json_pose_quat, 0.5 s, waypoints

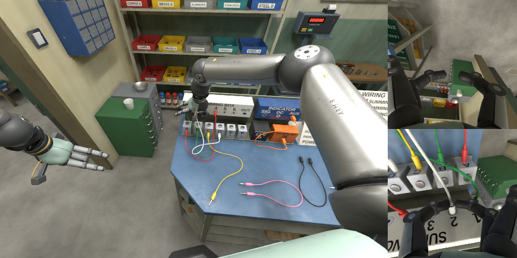R 724 -140 989, 35 0 -94, 29 95 11, 7, tips 0 -13 130, 23 103 129, 0 12 130, -23 103 129. L 490 340 1037, 21 -4 -98, 17 99 -1, 21, tips 0 20 129, 23 -101 131, 0 -19 131, -23 -102 129. Base. Camera 133 -13 1515, 68 -13 -72, -19 -98 0
{"right": {"position": [0.724, -0.140, 0.989], "rotation": [0.176, 0.155, 0.972, 0.027], "gripper": 0.007, "thumb": [0.000, -0.013, 0.130], "index": [0.023, 0.103, 0.129], "middle": [0.000, 0.012, 0.130], "ring": [-0.023, 0.103, 0.129]}, "left": {"position": [0.490, 0.340, 1.037], "rotation": [0.106, 0.085, 0.991, -0.012], "gripper": 0.021, "thumb": [0.000, 0.020, 0.129], "index": [0.023, -0.101, 0.131], "middle": [0.000, -0.019, 0.131], "ring": [-0.023, -0.102, 0.129]}, "base": [0.000, 0.000, 0.000]}

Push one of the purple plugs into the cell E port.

{"right": {"position": [0.683, -0.138, 1.029], "rotation": [0.167, 0.122, 0.978, 0.026], "gripper": 0.021, "thumb": [0.000, -0.021, 0.129], "middle": [0.000, 0.018, 0.130]}, "left": {"position": [0.491, 0.340, 1.037], "gripper": 0.022, "index": [0.023, -0.103, 0.128], "middle": [0.000, -0.018, 0.131]}}
